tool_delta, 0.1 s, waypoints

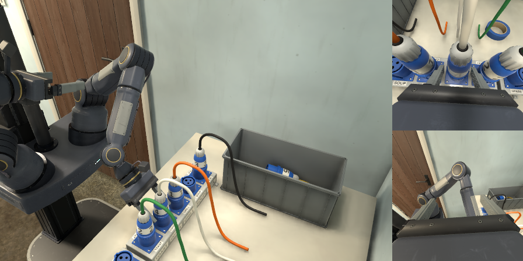R -343 387 715, 48 32 81, 87 -4 -50, 110. L -114 784 613, 62 70 -36, -51 1 -86, 65. Base. Camera 878, 0 61 79, 100 0 0

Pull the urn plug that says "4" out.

R501501500500500500500 L503500516500500500500 B499499500
